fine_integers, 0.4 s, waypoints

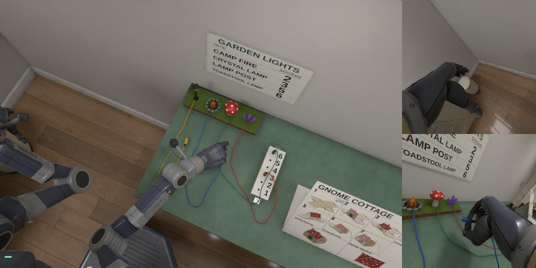R 632 -217 101, 52 -11 -85, 61 -65 46, 2, tips 18 34 106, 19 56 108, 7 45 63, -10 43 56, -22 41 52. L 368 419 264, 6 1 -100, -54 -84 -4, 96, tips 15 12 123, 21 -106 124, 4 -106 125, -13 -107 122, -28 -104 102. Base. Camera 276 -305 1287, 30 14 -94, 42 -91 0
63199,-21721,10121,25076,11069,6446,182,1775,3363,10647,1857,5613,10768,675,4477,6317,-1033,4283,5636,-2185,4126,5153,36762,41851,26432,-29871,8764,-854,9600,1511,1201,12308,2106,-10566,12423,400,-10620,12530,-1251,-10689,12155,-2811,-10439,10221,0,0,0

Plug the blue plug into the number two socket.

62141,-26608,12121,20268,15089,4399,58,1877,4214,10197,2066,4753,10311,676,4485,6317,-1013,4237,5652,-2168,4175,5101,36720,41856,26442,-29855,8758,-869,9600,1511,1201,12308,2106,-10566,12423,400,-10621,12530,-1251,-10689,12154,-2811,-10439,10221,7,-26,4
